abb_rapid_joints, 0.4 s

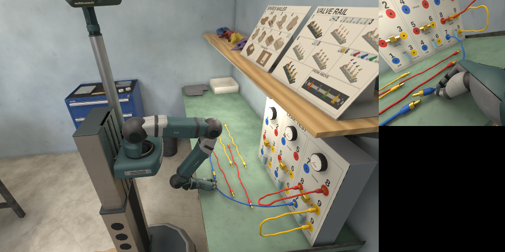R joints -5 91 127 -105 73, 419 68 14, 61 63 -48, 71 -70 -2, 0, tips 13 35 125, 17 51 126, 7 45 63. Torso joints 780. Base. Camera 264 -769 909, 3 86 -52, 100 -7 -6
MoveAbsJ [-5.0,90.9,127.5,-105.2,72.6], vmax, fine, tool0;
g_MoveTo 0.0;
Set_thumb [12.8,35.1,125.4];
Set_index [16.6,51.2,125.5];
Set_middle [6.7,45.0,62.7];
Set_torso [780.5];
Set_base [0.0,0.0,0.0];

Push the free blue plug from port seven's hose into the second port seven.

MoveAbsJ [-3.7,84.7,132.9,-103.6,73.7], vmax, fine, tool0;
g_MoveTo 0.1;
Set_thumb [19.6,77.3,103.3];
Set_index [24.6,13.5,101.6];
Set_middle [6.7,45.0,64.7];
